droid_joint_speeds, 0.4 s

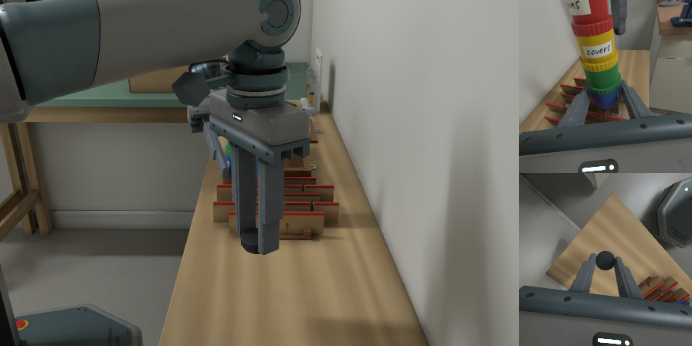R joints 112 87 -105 103 -87 96 -3, 461 -602 120, 0 0 -100, -34 94 0, 38. L joints 74 5 -92 100 -129 26 25, 505 -333 92, 8 -91 -41, -100 -9 0, 58. Torso joints 680. Base. Camera 338 -1086 427, 23 88 -41, 97 -25 0

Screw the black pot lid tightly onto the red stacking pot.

[0.37, -0.36, 0.17, 0.02, 0.37, 0.43, -1.36, 0.74, 0.00, 0.00, 0.00, 0.00, 0.00, 0.00, 0.00, 0.59, 0.000, 0.000, 0.000, 0.000]
